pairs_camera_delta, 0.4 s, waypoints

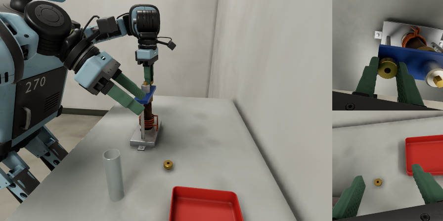R -60 -22 407, 74 59 33, 7 42 -90, 70. L -65 -112 725, -1 90 43, -20 42 -89, 27. Base. Camera 1251, 1 -91 -42

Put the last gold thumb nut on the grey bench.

R: position x=-1 y=+0 z=+0 | L: position x=-1 y=-4 z=+1 rotation rx=+0.4 ry=-46.1 rz=-22.1 grip=-26 | base forward=+0 left=+0 turn_left=+0.0
